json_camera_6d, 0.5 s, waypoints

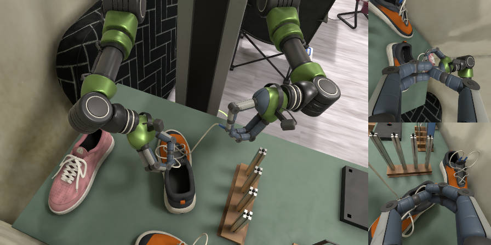R -32 109 651, 60 76 25, -46 59 -67, 0, tips 0 -5 129, 12 1 131, -12 3 132. L 99 22 598, -82 56 13, -50 -59 -64, 0, tips 0 6 129, 12 -4 131, -12 -6 131. Base. Camera 790, 4 -56 -83
{"right": {"position": [-0.032, 0.109, 0.651], "rotation": [0.650, -0.287, -0.704, -0.462, 0.586, -0.665], "gripper": 0.000, "thumb": [0.000, -0.005, 0.129], "index": [0.012, 0.001, 0.131], "middle": [-0.012, 0.003, 0.132]}, "left": {"position": [0.099, 0.022, 0.598], "rotation": [0.283, 0.584, -0.761, -0.500, -0.587, -0.637], "gripper": 0.000, "thumb": [0.000, 0.006, 0.129], "index": [0.012, -0.004, 0.131], "middle": [-0.012, -0.006, 0.131]}, "base": [0.000, 0.000, 0.000]}

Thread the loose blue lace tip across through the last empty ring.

{"right": {"position": [-0.032, 0.109, 0.651], "rotation": [0.650, -0.287, -0.703, -0.461, 0.586, -0.666], "gripper": 0.021, "thumb": [0.000, -0.020, 0.130], "index": [0.012, 0.019, 0.131], "middle": [-0.012, 0.020, 0.130]}, "left": {"position": [0.099, 0.022, 0.598], "rotation": [0.284, 0.584, -0.760, -0.500, -0.587, -0.637], "gripper": 0.000, "thumb": [0.000, 0.005, 0.128], "index": [0.012, -0.004, 0.131], "middle": [-0.012, -0.003, 0.129]}, "base": [0.000, 0.000, 0.000]}
